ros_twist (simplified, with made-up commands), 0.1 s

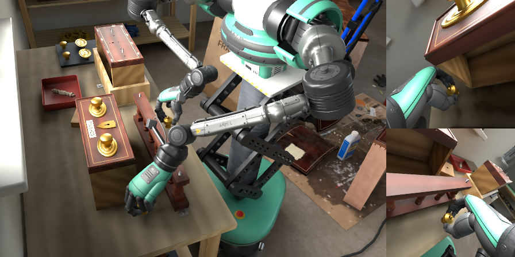R 380 12 43, 0 0 -100, 48 -88 0, 22, tips 15 29 124, 24 67 125, 6 64 125, -10 42 56, -22 41 51. L 604 266 35, 0 0 -100, -99 -10 0, 22, tips 16 -29 123, 23 -66 124, 6 -66 125, -10 -41 59, -21 -40 53. Camera 838 775 773, -45 -61 -65, -83 55 6

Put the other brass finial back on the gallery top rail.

right_twist: {linear: {x: 0.002, y: 0.000, z: 0.215}, angular: {x: 0.01, y: 0.00, z: 1.25}}
right_gripper: {position: 0.006}
right_thumb: {thumb_x: 0.010, thumb_y: 0.012, thumb_z: -0.001}
right_index: {index_x: 0.000, index_y: 0.000, index_z: 0.000}
right_middle: {middle_x: 0.000, middle_y: 0.000, middle_z: 0.000}
right_ring: {ring_x: 0.000, ring_y: 0.000, ring_z: 0.000}
right_little: {little_x: 0.000, little_y: 0.000, little_z: 0.000}
left_twist: {linear: {x: 0.001, y: 0.002, z: 0.087}, angular: {x: 0.00, y: 0.00, z: 0.09}}
left_gripper: {position: 0.007}
left_thumb: {thumb_x: 0.000, thumb_y: 0.000, thumb_z: 0.000}
left_index: {index_x: 0.000, index_y: 0.000, index_z: 0.000}
left_middle: {middle_x: 0.000, middle_y: 0.000, middle_z: 0.000}
left_ring: {ring_x: -0.005, ring_y: -0.008, ring_z: -0.014}
left_little: {little_x: 0.000, little_y: 0.000, little_z: 0.000}
